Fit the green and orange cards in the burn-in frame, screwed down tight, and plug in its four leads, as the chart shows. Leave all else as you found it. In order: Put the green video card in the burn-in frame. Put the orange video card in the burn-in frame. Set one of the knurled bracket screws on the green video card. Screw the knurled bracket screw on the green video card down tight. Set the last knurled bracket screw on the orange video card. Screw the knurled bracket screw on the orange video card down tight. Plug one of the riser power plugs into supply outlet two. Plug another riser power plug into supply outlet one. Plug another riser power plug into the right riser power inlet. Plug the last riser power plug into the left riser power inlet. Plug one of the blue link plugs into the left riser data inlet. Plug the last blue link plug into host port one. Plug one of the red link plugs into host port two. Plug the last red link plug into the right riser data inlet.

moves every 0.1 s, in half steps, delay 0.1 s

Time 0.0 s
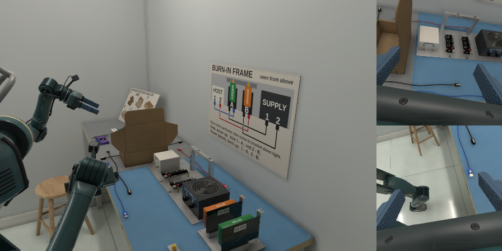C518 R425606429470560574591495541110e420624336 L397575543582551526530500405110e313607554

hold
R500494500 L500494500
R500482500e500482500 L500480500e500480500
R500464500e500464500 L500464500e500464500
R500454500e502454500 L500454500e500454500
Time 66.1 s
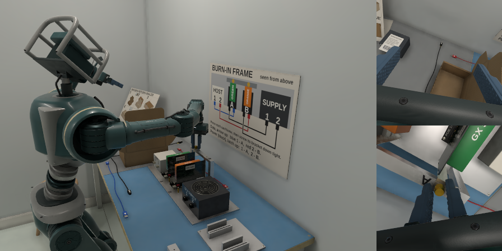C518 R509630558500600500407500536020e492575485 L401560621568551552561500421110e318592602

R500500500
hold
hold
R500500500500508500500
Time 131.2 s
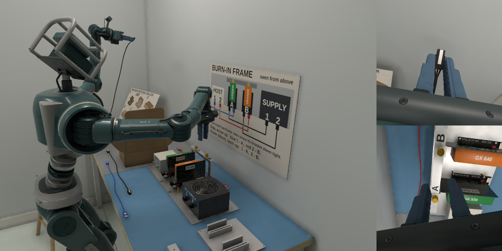C518 R516612543500600500430500428026e490575475 L416500660575519564565500424014e360562637

hold
hold
hold
hold
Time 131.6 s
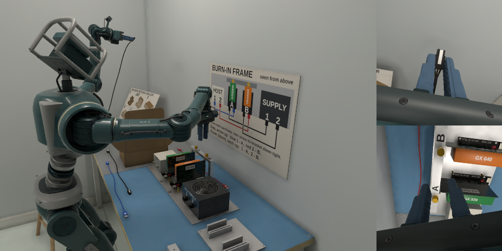C518 R516612543500600500430500428026e490575475 L416500660575519564565500424014e360562637

hold
hold
hold
hold
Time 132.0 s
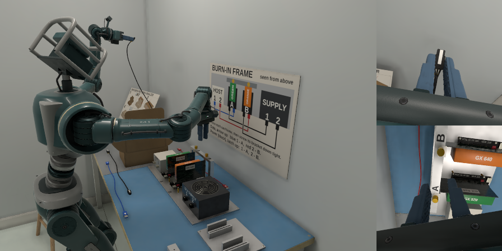C518 R516612543500600500430500428026e490575475 L416500660575519564565500424014e360562637

hold
hold
hold
hold
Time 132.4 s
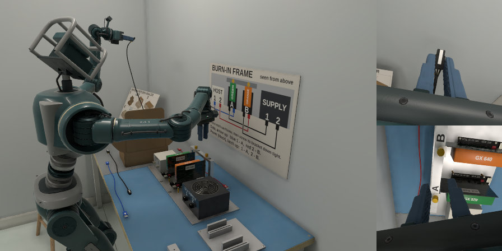C518 R516612543500600500430500428026e490575475 L416500660575519564565500424014e360562637

hold
hold
hold
hold
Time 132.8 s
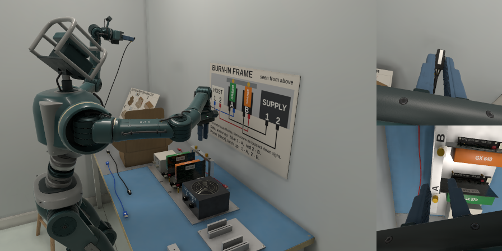C518 R516612543500600500430500428026e490575475 L416500660575519564565500424014e360562637

hold
hold
hold
hold
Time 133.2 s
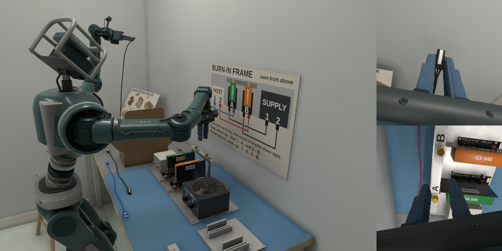C518 R516612543500600500430500428026e490575475 L416500660575519564565500424014e360562637

hold
hold
hold
hold
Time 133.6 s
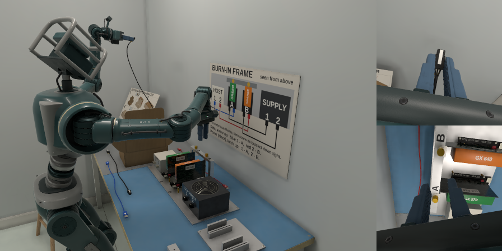C518 R516612543500600500430500428026e490575475 L416500660575519564565500424014e360562637

hold
hold
hold
hold
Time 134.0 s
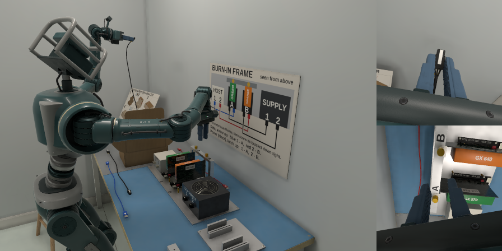C518 R516612543500600500430500428026e490575475 L416500660575519564565500424014e360562637

hold
hold
hold
hold
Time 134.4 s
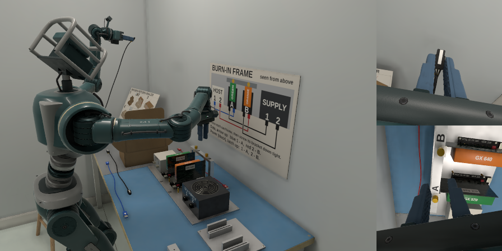C518 R516612543500600500430500428026e490575475 L416500660575519564565500424014e360562637

hold
hold
hold
hold
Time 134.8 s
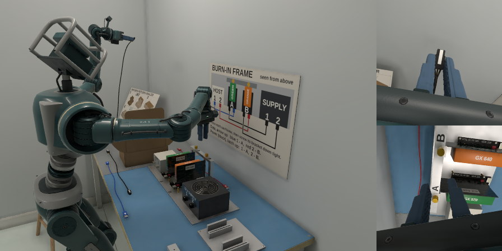C518 R516612543500600500430500428026e490575475 L416500660575519564565500424014e360562637

hold
hold
hold
hold
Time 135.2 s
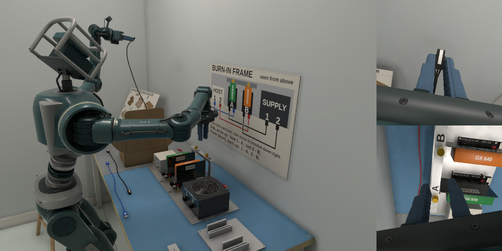C518 R516612543500600500430500428026e490575475 L416500660575519564565500424014e360562637

hold
hold
hold
hold
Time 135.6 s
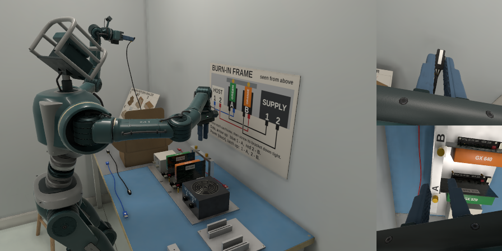C518 R516612543500600500430500428026e490575475 L416500660575519564565500424014e360562637

hold
hold
hold
hold
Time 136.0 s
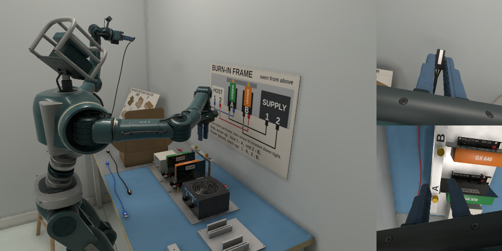C518 R516612543500600500430500428026e490575475 L416500660575519564565500424014e360562637

hold
hold
hold
hold
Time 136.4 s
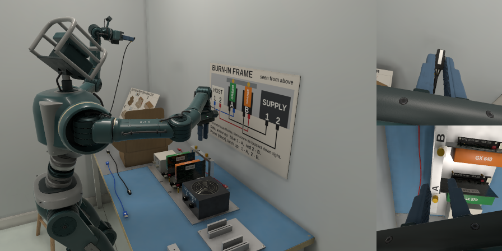C518 R516612543500600500430500428026e490575475 L416500660575519564565500424014e360562637

hold
hold
hold
hold
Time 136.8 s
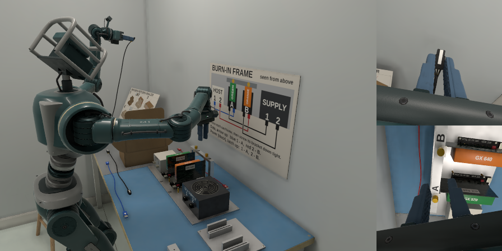C518 R516612543500600500430500428026e490575475 L416500660575519564565500424014e360562637

hold
hold
hold
hold
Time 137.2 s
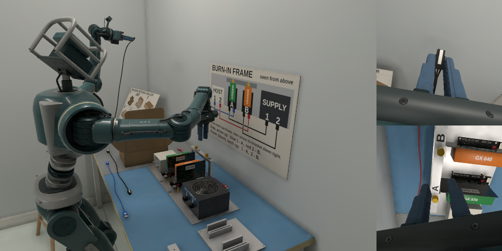C518 R516612543500600500430500428026e490575475 L416500660575519564565500424014e360562637

hold
hold
hold
hold
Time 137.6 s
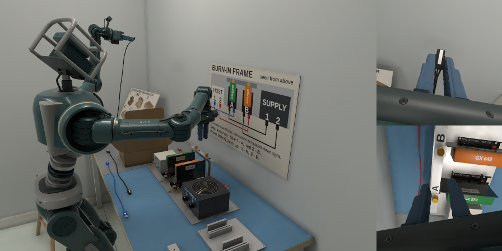C518 R516612543500600500430500428026e490575475 L416500660575519564565500424014e360562637

hold
hold
hold
hold
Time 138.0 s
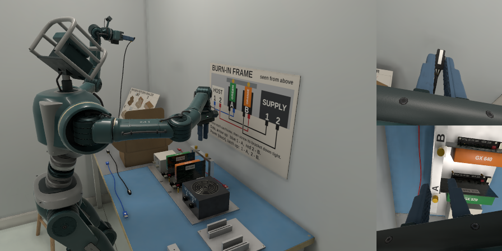C518 R516612543500600500430500428026e490575475 L416500660575519564565500424014e360562637

hold
hold
hold
hold
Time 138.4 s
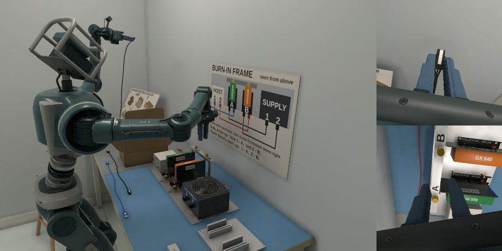C518 R516612543500600500430500428026e490575475 L416500660575519564565500424014e360562637

hold
hold
hold
hold
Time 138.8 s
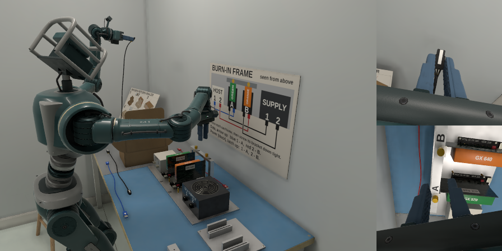C518 R516612543500600500430500428026e490575475 L416500660575519564565500424014e360562637

hold
hold
hold
hold
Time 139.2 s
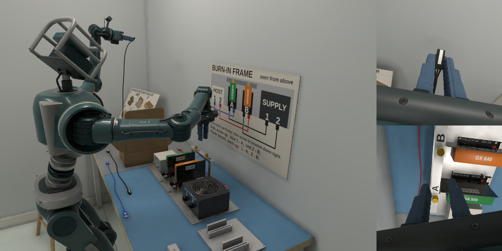C518 R516612543500600500430500428026e490575475 L416500660575519564565500424014e360562637

hold
hold
hold
hold
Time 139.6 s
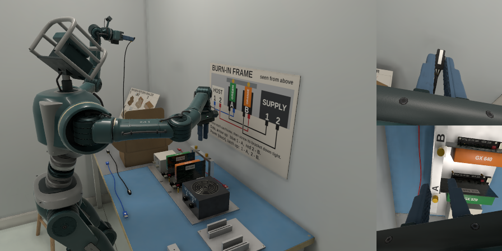C518 R516612543500600500430500428026e490575475 L416500660575519564565500424014e360562637

hold
hold
hold
hold
